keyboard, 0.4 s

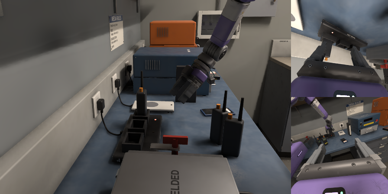R 808 170 878, -96 7 28, 28 5 96, 94. L 121 306 877, -63 76 -18, 29 1 -96, 77. Camera 446, 0 33 94, 100 1 0

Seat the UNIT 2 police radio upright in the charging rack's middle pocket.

L> d88 r11 s19 q22
